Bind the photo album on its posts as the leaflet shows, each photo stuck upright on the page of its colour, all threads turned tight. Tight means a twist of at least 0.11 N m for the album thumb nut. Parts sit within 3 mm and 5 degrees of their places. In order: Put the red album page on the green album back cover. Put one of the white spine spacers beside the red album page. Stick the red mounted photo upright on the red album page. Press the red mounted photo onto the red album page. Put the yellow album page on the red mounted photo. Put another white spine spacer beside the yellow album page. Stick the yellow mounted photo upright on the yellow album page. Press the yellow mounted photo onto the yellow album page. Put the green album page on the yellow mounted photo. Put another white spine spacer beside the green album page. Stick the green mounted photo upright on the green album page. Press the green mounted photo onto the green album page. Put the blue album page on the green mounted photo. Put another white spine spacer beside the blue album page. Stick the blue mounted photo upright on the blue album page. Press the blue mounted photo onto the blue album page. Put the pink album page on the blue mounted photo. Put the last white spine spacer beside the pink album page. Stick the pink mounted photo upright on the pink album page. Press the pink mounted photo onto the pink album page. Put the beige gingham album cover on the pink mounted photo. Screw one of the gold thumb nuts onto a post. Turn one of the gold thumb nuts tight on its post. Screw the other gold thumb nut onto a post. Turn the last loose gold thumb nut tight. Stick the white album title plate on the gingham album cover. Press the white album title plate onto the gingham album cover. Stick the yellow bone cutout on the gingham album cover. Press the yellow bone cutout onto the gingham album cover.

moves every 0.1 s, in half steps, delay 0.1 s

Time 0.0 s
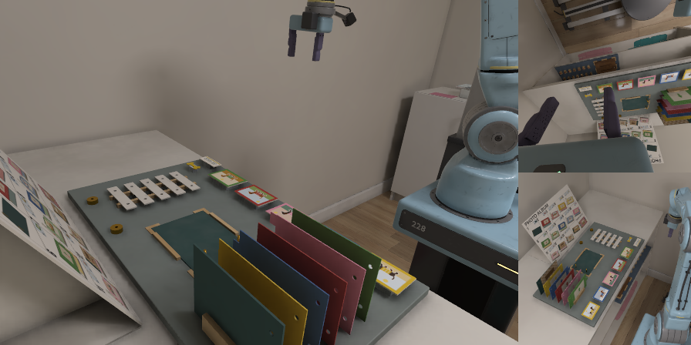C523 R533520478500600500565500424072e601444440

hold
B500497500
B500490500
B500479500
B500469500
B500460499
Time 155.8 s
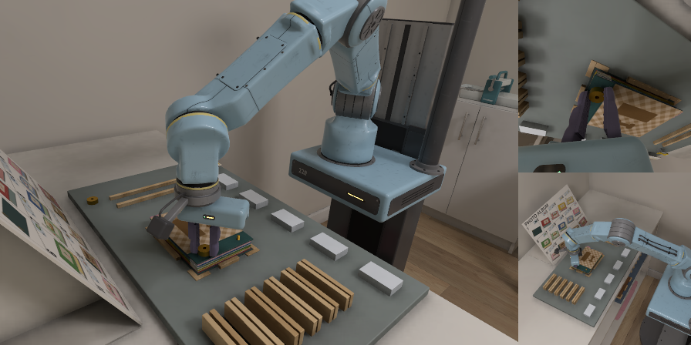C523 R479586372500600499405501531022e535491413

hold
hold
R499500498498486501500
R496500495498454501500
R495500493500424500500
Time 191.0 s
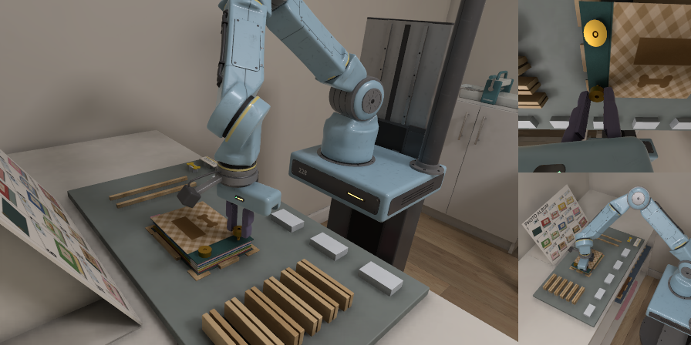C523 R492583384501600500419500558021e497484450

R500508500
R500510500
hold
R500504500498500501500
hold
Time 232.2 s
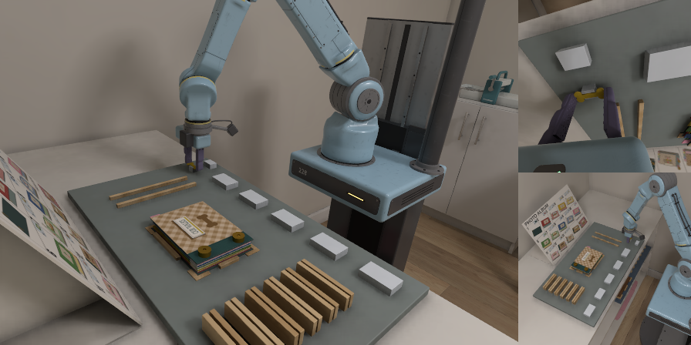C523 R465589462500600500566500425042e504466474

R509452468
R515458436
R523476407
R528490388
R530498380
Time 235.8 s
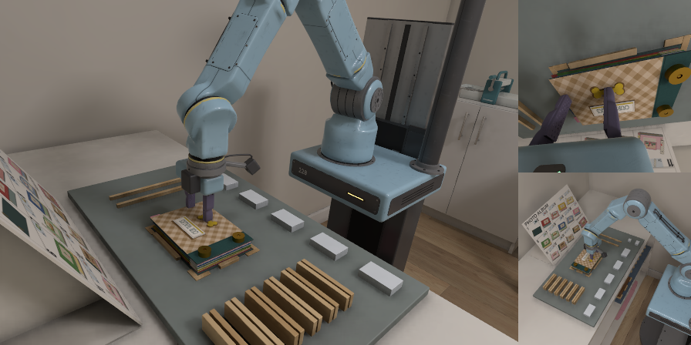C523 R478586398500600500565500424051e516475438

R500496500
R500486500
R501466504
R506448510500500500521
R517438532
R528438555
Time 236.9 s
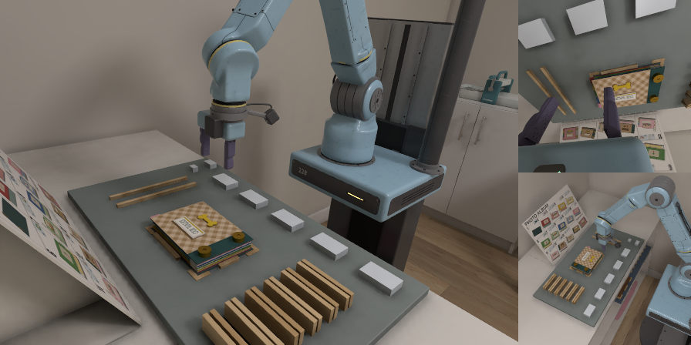C523 R487565415500600500565500424072e530456456

hold
hold
hold
hold
hold
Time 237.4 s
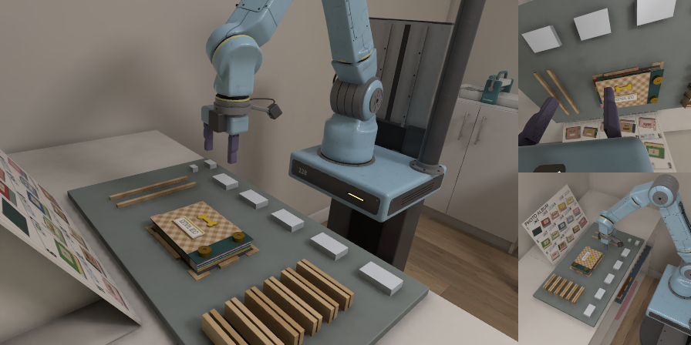C523 R488564416500600500565500424072e530456457

hold
hold
hold
hold
hold
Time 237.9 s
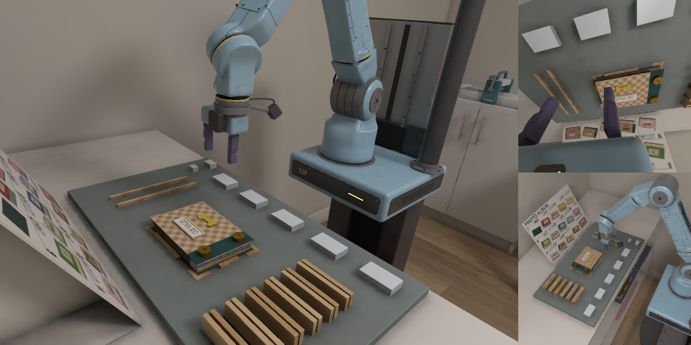C523 R488564416500600500565500424072e530456456

done
